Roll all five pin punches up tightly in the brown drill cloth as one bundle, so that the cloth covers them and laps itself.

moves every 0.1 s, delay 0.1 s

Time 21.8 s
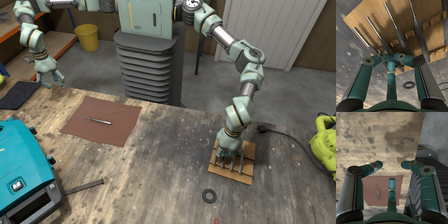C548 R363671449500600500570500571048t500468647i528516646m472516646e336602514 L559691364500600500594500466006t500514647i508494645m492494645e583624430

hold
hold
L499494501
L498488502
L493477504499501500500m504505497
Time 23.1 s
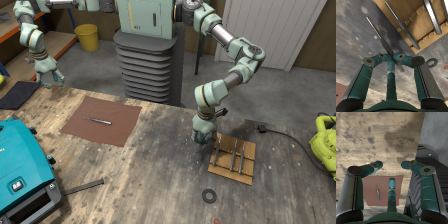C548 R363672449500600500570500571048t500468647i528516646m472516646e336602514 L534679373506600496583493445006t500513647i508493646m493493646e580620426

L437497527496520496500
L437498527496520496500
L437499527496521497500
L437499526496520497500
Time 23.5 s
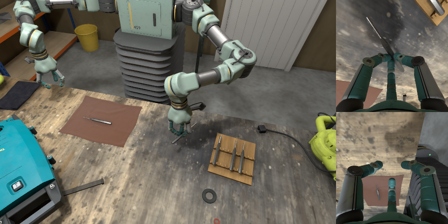C548 R363672449500600500570500571048t500468647i528516646m472516646e336602514 L513679382510599490568486428006t500513647i508493646m493493646e570620421

L437499526496520497500
L438500526495520497500e448495483
L438501527495521498500e447490485
L438502527495521498500e444488487
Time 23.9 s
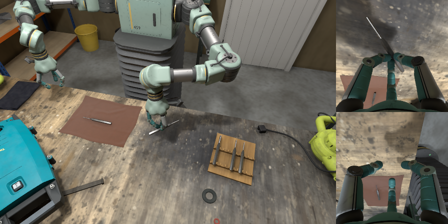C548 R363672449500600500570500571048t500468647i528516646m472516646e336602514 L491679390510598483548480415006t500513647i508493646m493493646e554620415

L438502527495520499500e443492491
L438503526495520499500e440491494
L439503526495520499500e441491497
L439505526494520500500e439495501
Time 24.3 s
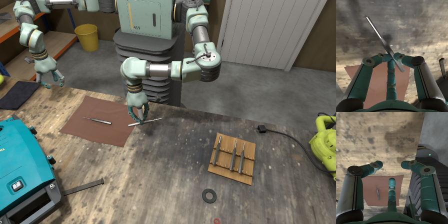C548 R363671449500600500570500571048t500468647i528516646m472516646e336602514 L469680399507596475526473407006t500513647i508493646m493493646e535616411

L439506526494520500500e440494504
L439506526494520500500e442495507
L440508526494520500500e441498511
L441511526494520501500e443498514
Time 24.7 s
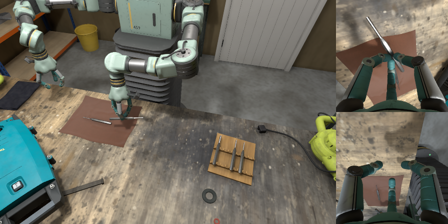C548 R363672449500600500570500571048t500468647i528516646m472516646e336602514 L448682407501594467503467406006t500513647i508493646m493493646e515613412

L443514525495520501500e448501516
L451519522496517501500e454507517
L461522517497513501500e462508516
L476520511e474509512
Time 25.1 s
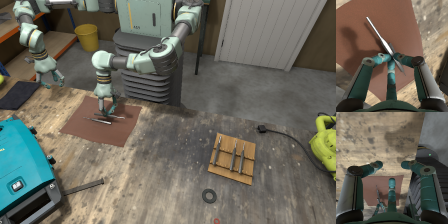C548 R363672449500600500570500571048t500468647i528516646m472516646e336602514 L428687415493592462482461410006t500513647i508493646m493493646e496613417

L489516506
L498509503
hold
hold
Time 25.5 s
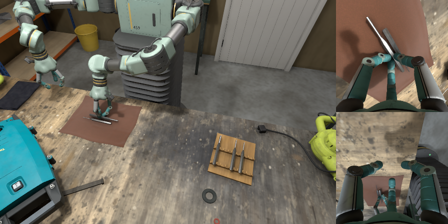C548 R363672449500600500570500571048t500468647i528516646m472516646e336602514 L421694418490592461476460411006t500513647i508493646m493493646e490616420

hold
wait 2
L502499500
L503499500
hold
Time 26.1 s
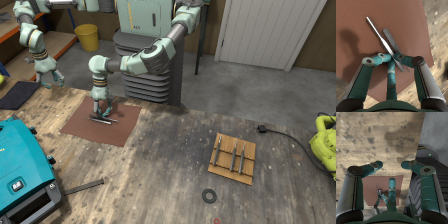C548 R363672449500600500570500571048t500468647i528516646m472516646e336602514 L421694418490592461477460411006t500513647i508493646m493493646e490616420

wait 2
L501498500
L501499499
Lt500496498i498503498m501503498
Lt500501500i503500500m496500500
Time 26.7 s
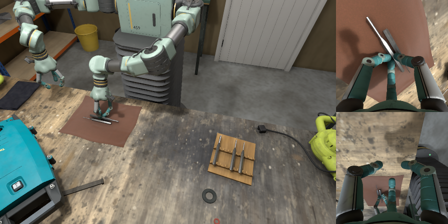C548 R363672449500600500570500571048t500468647i528516646m472516646e336602514 L422694418490592461477460411006t500513647i508493646m493493646e490616420

Lt500504500i507499501m493499501
Lt500504500i508499501m492498501
Lm494498501
Lm497499500
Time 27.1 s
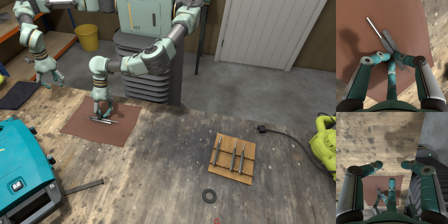C548 R363672449500600500570500571048t500468647i528516646m472516646e336602514 L422694417490592461477460411014t500516647i513493646m488493647e490616420

Li500499500m499500500
L502498501
L506492500
L513486498t500504500i504498500m497498500
L527478493t500505500m496498500
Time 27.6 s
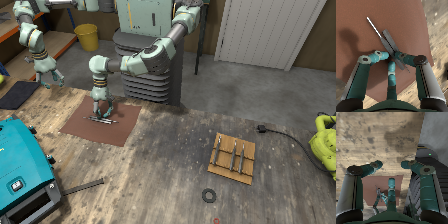C548 R363672449500600500570500571048t500468647i528516646m472516646e336602514 L422694418490592461477460411018t500517647i515491647m485491647e491616419

L542474487500498500500i504498500
L554475482502493499500
L561478479504488499500m499499500
L563482477505483499500
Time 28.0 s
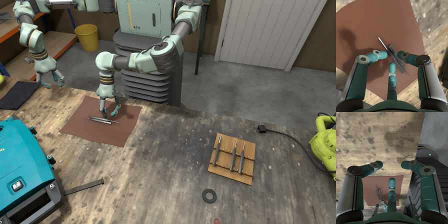C548 R363672449500600500570500571048t500468647i528516646m472516646e336602514 L434687414491592461479460411027t500522647i519489647m481490647e502609414

L564484476505481500500
L565487475505480500500
L565489475506480500500
L565490475506479500500
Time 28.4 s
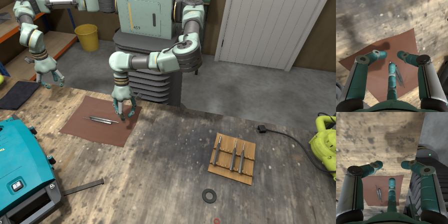C548 R363672449500600500570500571048t500468647i528516646m472516646e336602514 L455681406499594466498465406028t500522647i519489647m481489647e522605410

L565491475506479500500
L565492474506479501500
L565493474506480501500
L565494474505480501500
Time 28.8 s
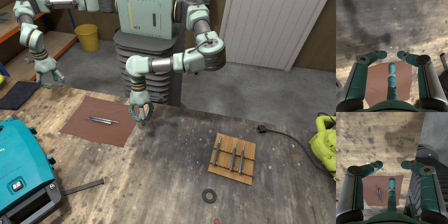C548 R363672449500600500570500571048t500468647i528516646m472516646e336602514 L477679397506596473521472406028t500522647i519489647m481489647e542604411

L565495474505480502500e551497514
L565496474505479502500
L566496474505479503500
L566497474505479503500
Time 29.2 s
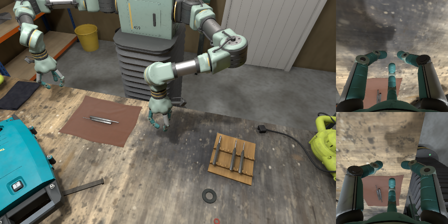C548 R363672449500600500570500571048t500468647i528516646m472516646e336602514 L499677388509598481543479412028t500522647i519489647m481489647e560603416

L566498474504480503500
L566499474504480503500
L565500474504480503500
L565500474504480504500
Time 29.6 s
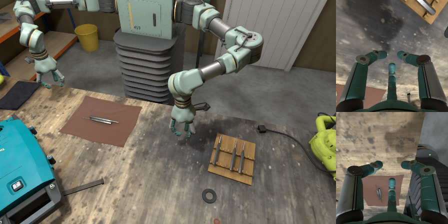C548 R363672449500600500570500571048t500468647i528516646m472516646e336602514 L521677379509599489564486424028t500522647i519489647m481489647e575604422

L565502474503480504500
L565504474503479504500
L565506474503479504500
L563509475503480505500
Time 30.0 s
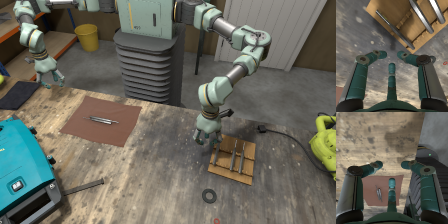C548 R363672449500600500570500571048t500468647i528516646m472516646e336602514 L543678370506600496581492441028t500522647i519489647m481489647e583606427

L559513477502481504500
L545516483501485503500
L530515489500489502500
L515510495500494501500
